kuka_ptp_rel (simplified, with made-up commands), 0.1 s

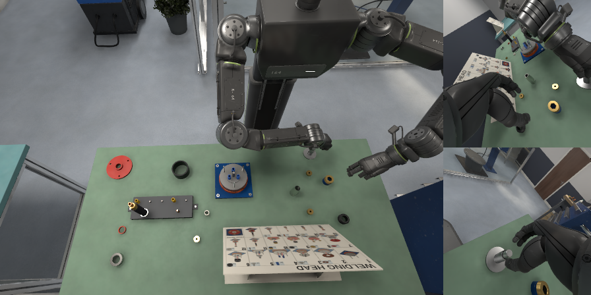R joints 56 8 -101 101 64 -47 -17, 262 150 78, 0 0 -100, -34 94 0, 34, tips 13 16 104, 20 62 105, 5 62 105, -9 34 56, -18 33 50. L joints 73 71 -90 115 103 -47 -43, 425 218 201, 0 0 -100, -25 97 0, 43, tips 13 -12 104, 20 -68 105, 5 -67 105, -9 -34 56, -18 -32 50. Torso joints 765. Base. Camera 700 -251 936, -46 -1 -89, 3 100 -2

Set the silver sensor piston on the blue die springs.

R: PTP_REL {A1 -0.67, A2 -0.17, A3 -0.38, A4 -1.15, A5 -0.07, A6 0.73, A7 -0.84}
R: GRIP(33.8)
L: GRIP(43.4)
